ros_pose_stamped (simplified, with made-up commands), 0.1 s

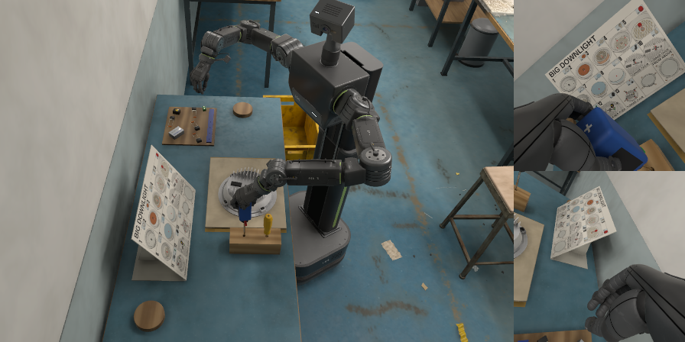R 419 -330 287, 0 0 -100, 90 43 0, 6, tips 12 30 104, 20 49 105, 5 48 105, -9 34 56, -18 33 50. L 548 253 245, -4 -4 -100, -91 41 2, 36, tips 14 -16 104, 21 -64 105, 6 -64 105, -9 -36 47, -18 -35 43. Base. Camera 1035 1028 1410, -38 -56 -74, -86 51 5
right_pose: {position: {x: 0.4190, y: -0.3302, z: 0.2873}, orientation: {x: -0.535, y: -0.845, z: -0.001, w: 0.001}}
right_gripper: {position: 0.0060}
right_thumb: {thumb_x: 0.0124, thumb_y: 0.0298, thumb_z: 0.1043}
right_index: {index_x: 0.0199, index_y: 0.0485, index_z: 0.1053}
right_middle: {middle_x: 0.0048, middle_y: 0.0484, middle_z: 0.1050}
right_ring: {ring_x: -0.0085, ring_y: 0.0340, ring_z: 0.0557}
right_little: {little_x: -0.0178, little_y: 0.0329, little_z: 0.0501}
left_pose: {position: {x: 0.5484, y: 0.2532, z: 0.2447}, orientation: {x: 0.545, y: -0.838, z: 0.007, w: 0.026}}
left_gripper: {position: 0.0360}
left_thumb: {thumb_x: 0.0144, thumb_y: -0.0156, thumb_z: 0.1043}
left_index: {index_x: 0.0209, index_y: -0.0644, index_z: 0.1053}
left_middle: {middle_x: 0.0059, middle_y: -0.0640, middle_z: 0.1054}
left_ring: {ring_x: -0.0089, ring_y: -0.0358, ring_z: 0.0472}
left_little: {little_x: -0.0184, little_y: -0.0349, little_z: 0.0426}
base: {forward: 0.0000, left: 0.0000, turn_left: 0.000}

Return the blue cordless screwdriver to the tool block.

right_pose: {position: {x: 0.4189, y: -0.3303, z: 0.2873}, orientation: {x: -0.535, y: -0.845, z: -0.001, w: 0.001}}
right_gripper: {position: 0.0058}
right_thumb: {thumb_x: 0.0124, thumb_y: 0.0297, thumb_z: 0.1043}
right_index: {index_x: 0.0199, index_y: 0.0491, index_z: 0.1049}
right_ring: {ring_x: -0.0089, ring_y: 0.0341, ring_z: 0.0551}
right_little: {little_x: -0.0174, little_y: 0.0329, little_z: 0.0501}
left_pose: {position: {x: 0.5481, y: 0.2527, z: 0.2400}, orientation: {x: 0.545, y: -0.838, z: 0.008, w: 0.026}}
left_gripper: {position: 0.0208}
left_thumb: {thumb_x: 0.0179, thumb_y: -0.0485, thumb_z: 0.0930}
left_index: {index_x: 0.0189, index_y: -0.0474, index_z: 0.1012}
left_middle: {middle_x: 0.0050, middle_y: -0.0497, middle_z: 0.1012}
left_ring: {ring_x: -0.0090, ring_y: -0.0357, ring_z: 0.0471}
left_little: {little_x: -0.0180, little_y: -0.0349, little_z: 0.0426}
base: {forward: 0.0000, left: -0.0002, turn_left: 0.000}
